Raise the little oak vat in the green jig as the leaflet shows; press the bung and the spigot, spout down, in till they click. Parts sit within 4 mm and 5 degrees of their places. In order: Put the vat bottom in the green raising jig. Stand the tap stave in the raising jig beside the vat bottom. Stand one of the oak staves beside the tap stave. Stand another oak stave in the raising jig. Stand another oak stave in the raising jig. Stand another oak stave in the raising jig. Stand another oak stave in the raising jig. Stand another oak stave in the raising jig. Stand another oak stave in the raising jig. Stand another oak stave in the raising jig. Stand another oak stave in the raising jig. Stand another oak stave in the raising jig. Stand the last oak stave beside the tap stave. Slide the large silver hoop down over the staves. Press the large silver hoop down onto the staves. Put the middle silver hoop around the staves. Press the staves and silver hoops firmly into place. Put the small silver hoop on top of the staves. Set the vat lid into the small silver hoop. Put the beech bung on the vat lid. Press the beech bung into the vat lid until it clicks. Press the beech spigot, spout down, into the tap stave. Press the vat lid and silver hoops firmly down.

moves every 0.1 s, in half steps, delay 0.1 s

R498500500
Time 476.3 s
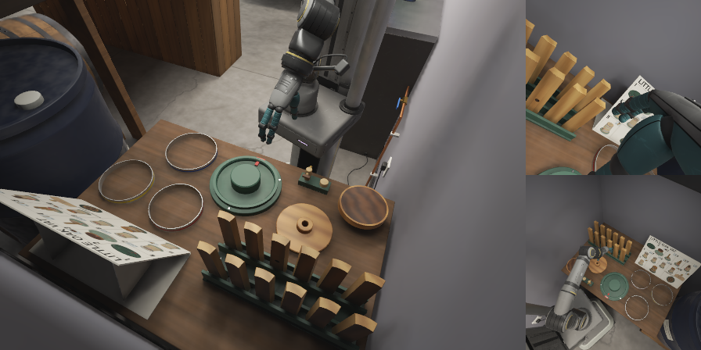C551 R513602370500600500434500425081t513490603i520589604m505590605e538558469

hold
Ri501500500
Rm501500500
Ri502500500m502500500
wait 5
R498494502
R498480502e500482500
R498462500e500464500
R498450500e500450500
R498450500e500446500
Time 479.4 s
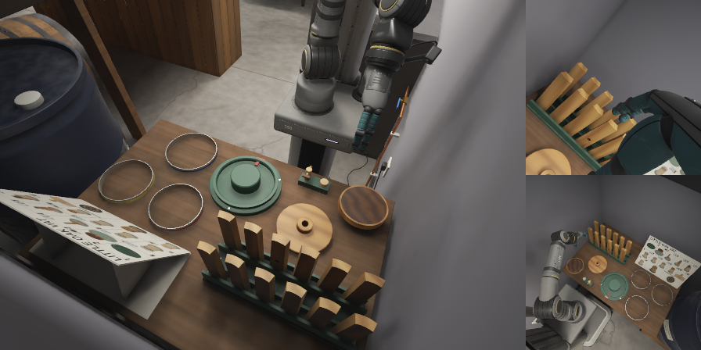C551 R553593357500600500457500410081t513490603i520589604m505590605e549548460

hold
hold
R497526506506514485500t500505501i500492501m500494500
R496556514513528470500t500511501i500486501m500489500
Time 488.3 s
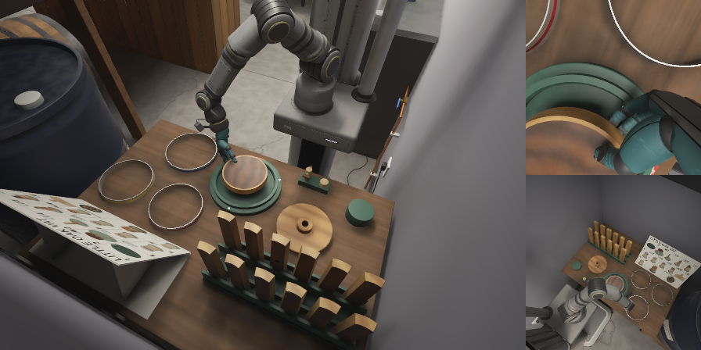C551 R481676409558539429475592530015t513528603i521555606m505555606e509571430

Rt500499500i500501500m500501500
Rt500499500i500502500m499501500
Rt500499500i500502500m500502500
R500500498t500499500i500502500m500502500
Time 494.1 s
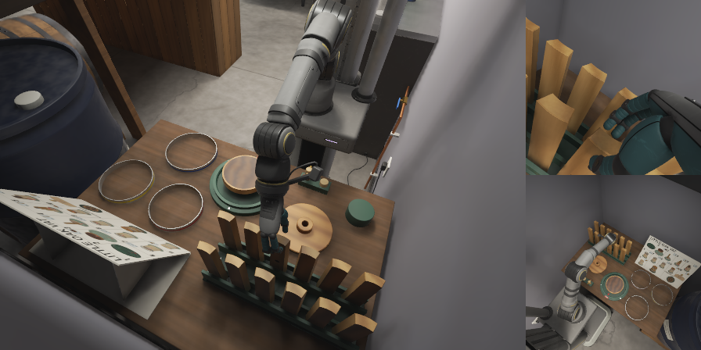C551 R513639321529596499458512410032t513518604i520562605m505562605e538568414

R500516502500502500500t500512500i500489500m500488500
Rt500510500i500489500m500489500
Rt500505499i500498499m500498499
Rt501513495i499496498m500496497
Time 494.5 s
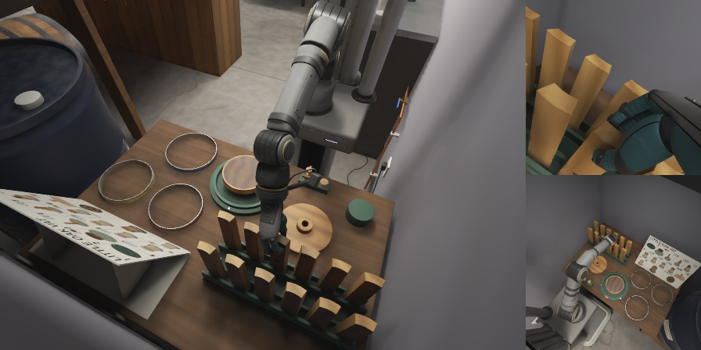C551 R513642321528596499457512411016t513525605i520553606m505553606e538569414

Rt502522491i498493497m499492495
Ri498491496m499490495
R498494500t502521492i498488496m499488495
R498476502
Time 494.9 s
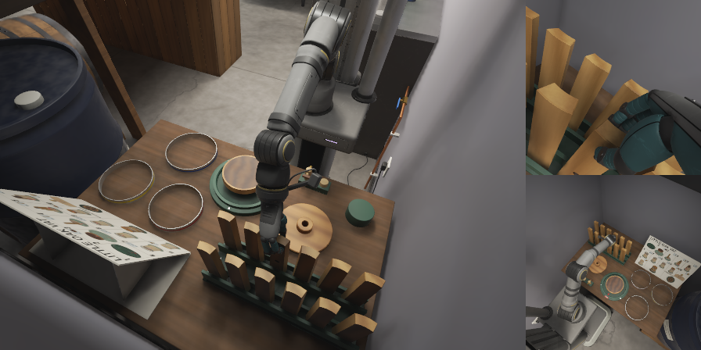C551 R513642321528596499457512411013t513528604i519554605m505553605e538569414

R498452502498500502500i499489497
R501434506496498501500
R506430515496498501500
R518448541
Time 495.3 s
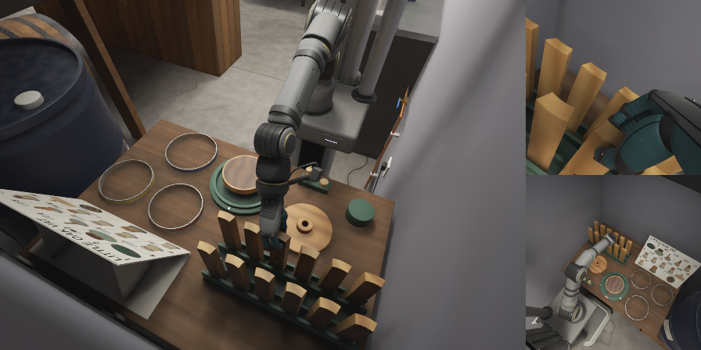C551 R513636321528596498457511410013t513527604i519553605m505552605e539567415

R525470569
R508488590
R476496599
R430500596
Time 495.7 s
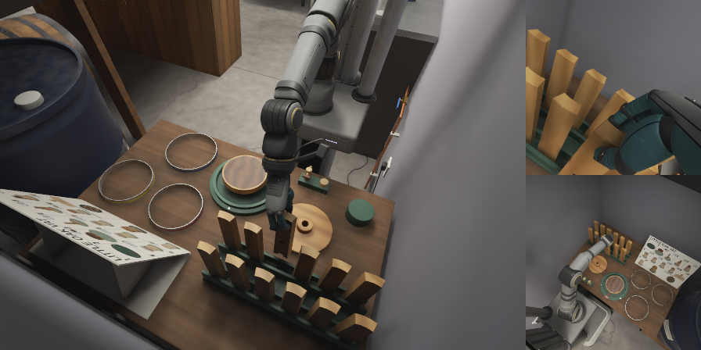C551 R516630330528596497457509410013t513527604i519553605m505552605e541559425

R395500589
R374500581
R368500578
R366500578
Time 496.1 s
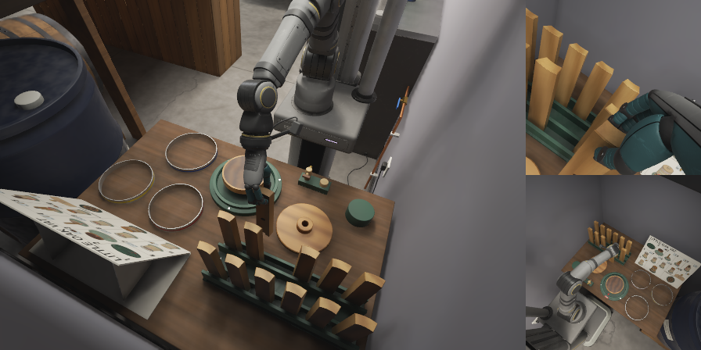C551 R502630345528596497457510410013t513527604i519553605m505552605e537555433

R366498580
R369498584
R374498591
R383500601
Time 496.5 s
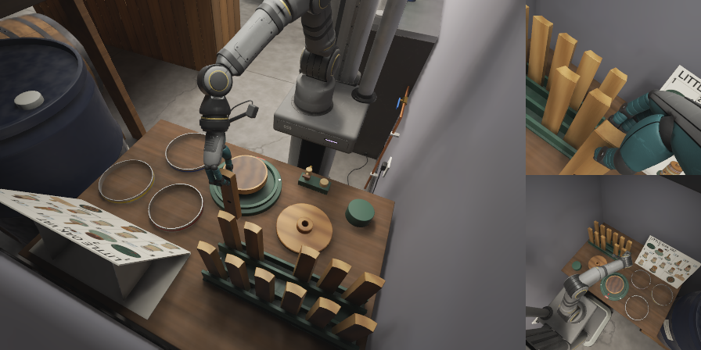C551 R480630359528596497457510410013t513527604i519553605m505552605e529557434

R393500611e461508514
R412500622e470502522
R430500633
R457498643
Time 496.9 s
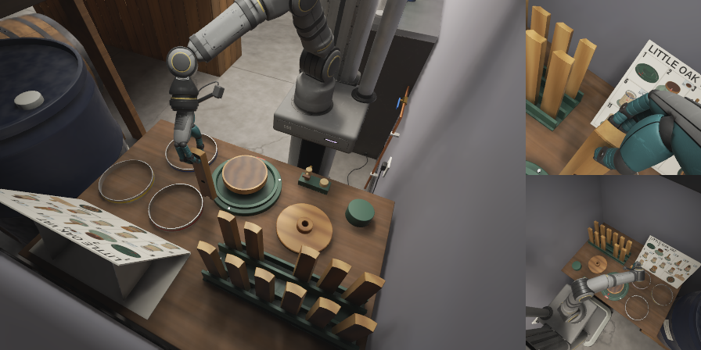C551 R461630376528596497457510410013t513527604i519553605m505552605e522558437

R482498649
R513498648
R540498644
R568498632
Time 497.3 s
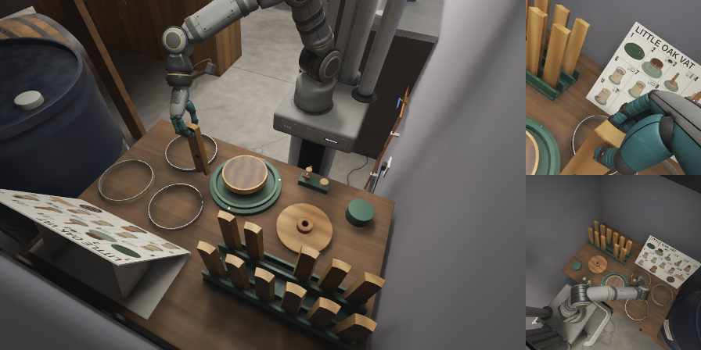C551 R456630401527596497457509410013t513527604i519553605m505552605e523555445

R591498618
R612500597
R628500575
R637502542
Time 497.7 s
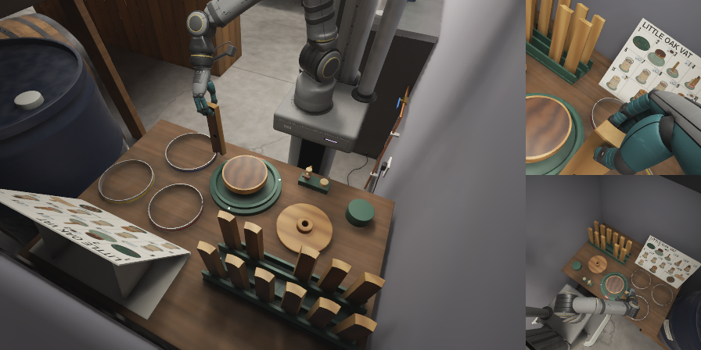C551 R470630422527596497457509410013t513527604i519553605m505552605e535549456

R636504514
R612510481
R586514459
R556516442
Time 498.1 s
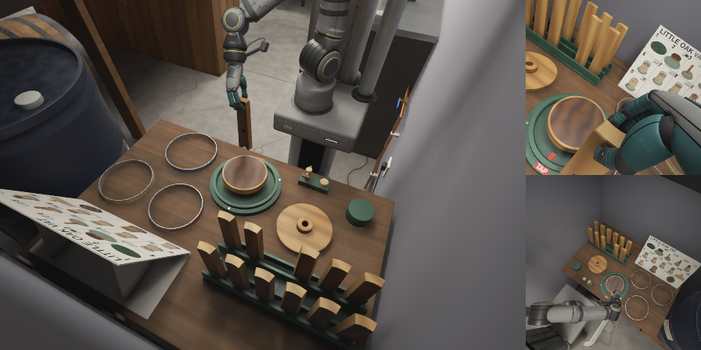C551 R491631426527596497457509410013t513527604i519553605m505552605e555549468

R534516441500500500500
R517512456
R508506475
hold
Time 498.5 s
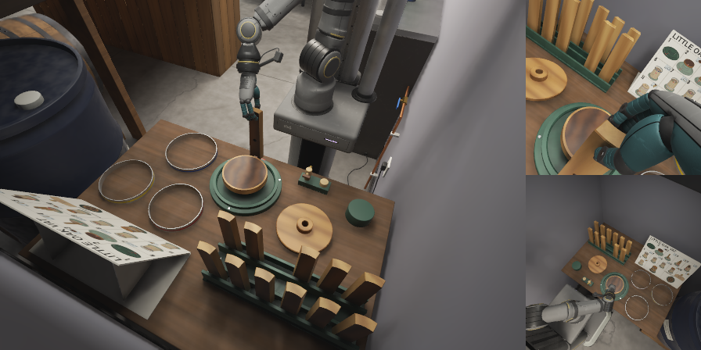C551 R499633417527596497457510410013t513527604i519553605m505552605e558549470

hold
hold
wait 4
R496498497
hold
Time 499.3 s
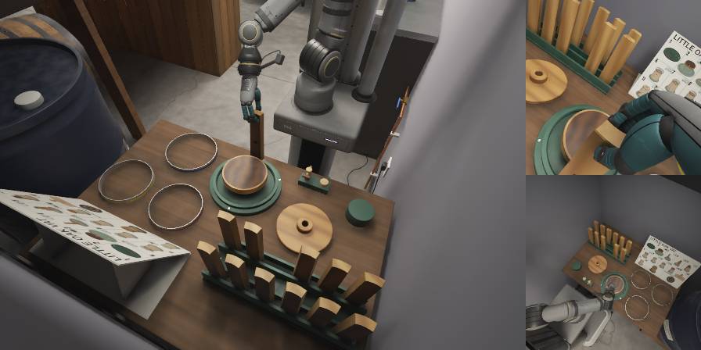C551 R500634416527596497457509410013t513527604i519553605m505552605e558549470

hold
hold
hold
R497502495500498498500
R496502489
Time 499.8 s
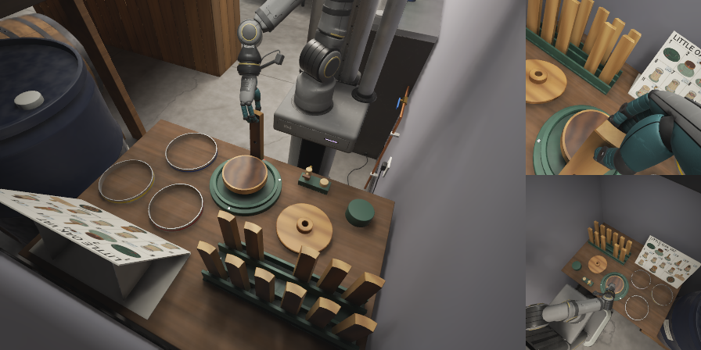C551 R499634416527596497457509410013t513527604i519553605m505552605e558549470

R494504485501498496500
R494504485501498496500
R496508489
R497512493
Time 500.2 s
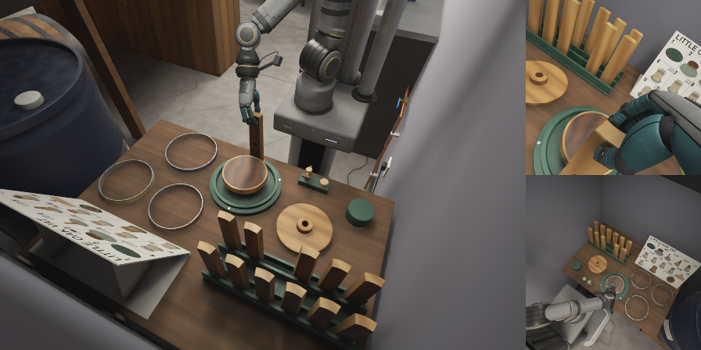C551 R499634414529596498458510410013t513527604i519553605m505552605e556549468

R499516496
R498516498
R498512498
hold
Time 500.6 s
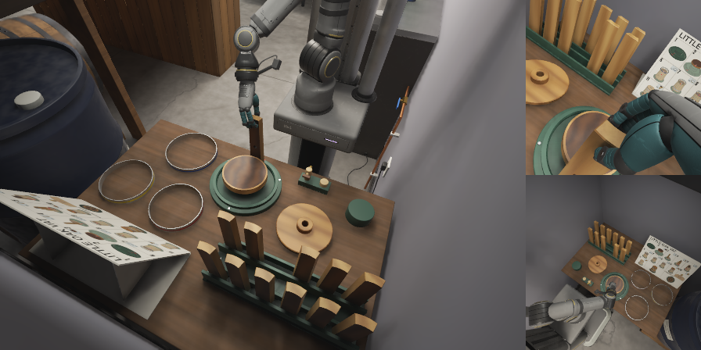C551 R499637413529596498459511409013t513527604i519553605m505552605e553548467

hold
Rt502521491m500490496
hold
hold
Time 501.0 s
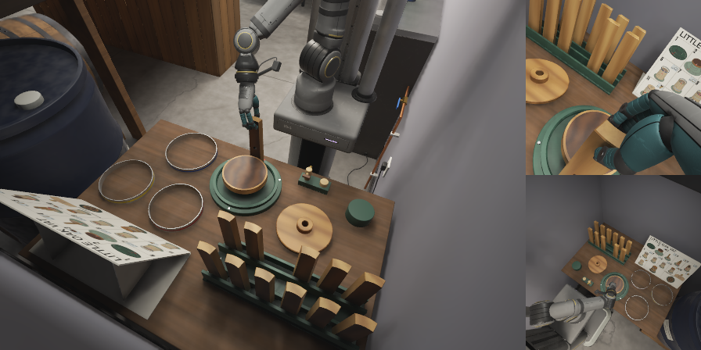C551 R499637413529596498459510409013t513527604i519553605m506553605e553548466

R498498500
hold
hold
R496500499
R494500499
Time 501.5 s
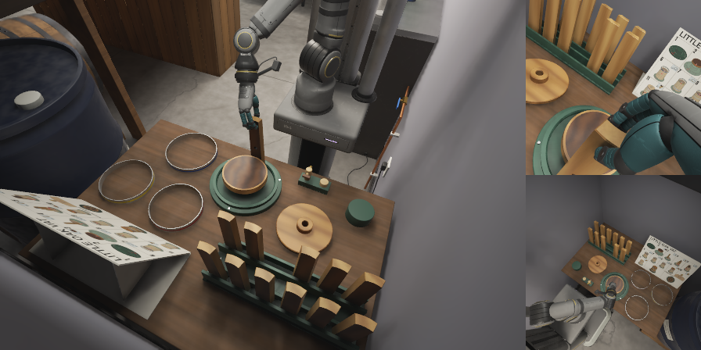C551 R498637414529596498459510410013t513528604i519553605m506553605e553548466

R494500501
R494500501
hold
hold
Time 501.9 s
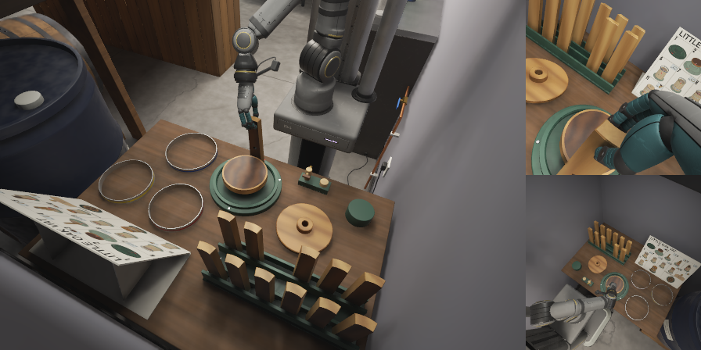C551 R498637414529596498459510409013t513528604i519553605m506553605e552548466

hold
R498502498
R498506498
R498508498
R498508500
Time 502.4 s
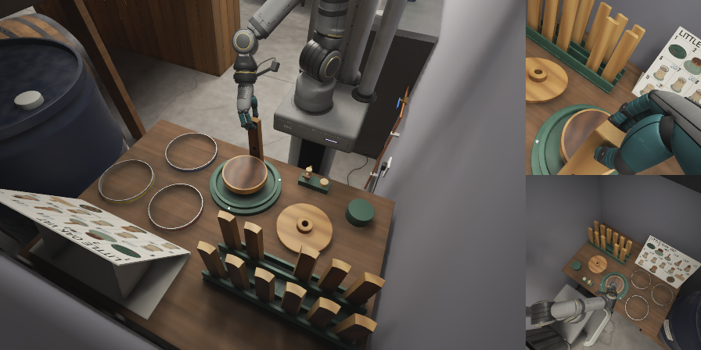C551 R498638414529596498459510410013t513528604i519553605m506553605e552548466

R498510500
R498510500
Rm499489495
hold
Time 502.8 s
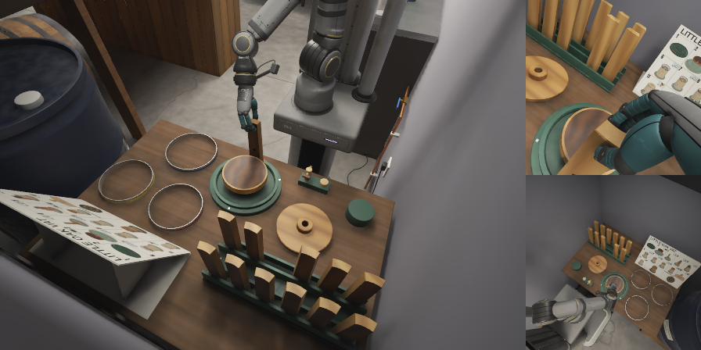C551 R497640414529596498459510409013t513528604i519553605m506553605e551548465

hold
Rt501516494i499492497m499491496
Rt500505498i500497499m500497499
Rt500499500i500501500m500501500
Rt500499500i500502500m500502500
Rt500499500i500502500m500502500
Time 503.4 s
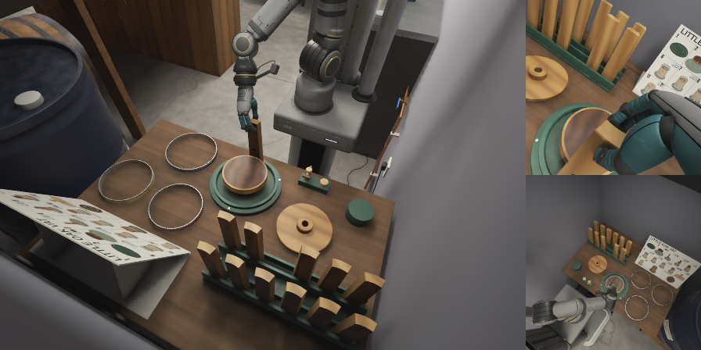C551 R497640414529596498459510409017t512525604i520554605m506554605e551548465

Rt500498500i500502500m500502500
Rt500494500i500505500m500506500
Rt500492500i500506500m500506500
hold
hold
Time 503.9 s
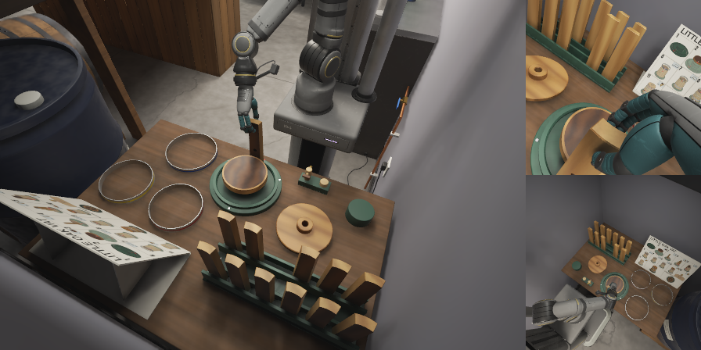C551 R497640414529596498459510410026t512521604i520559605m506559605e551548465

R498496500t500499501
R498474500
R497448495
R495432481502500502500
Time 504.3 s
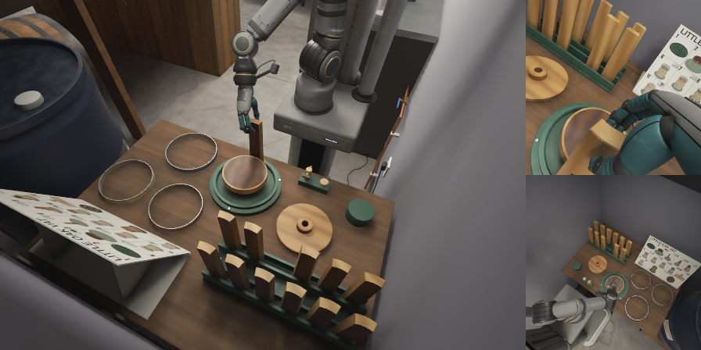C551 R497638414529596498459510410032t512517605i520561605m506561605e552548466

R492432458501500504500m499500500
R485454415503500509500
R478478373504500511500
R471498341504498515500
